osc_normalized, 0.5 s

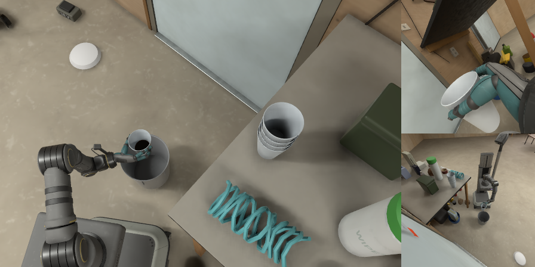R 500 -75 594, 90 -42 -11, -42 -91 3, 81, tips 12 -12 102, 17 85 106, 4 78 106. Camera 66 -374 1879, 37 5 -93, 15 -99 0

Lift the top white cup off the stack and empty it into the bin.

[0.000, 0.004, -0.251, 0.000, 0.000, 0.000, -0.65, 0.000, 0.000, 0.000, 0.000, 0.000, 0.000, 0.000, 0.000, 0.000]
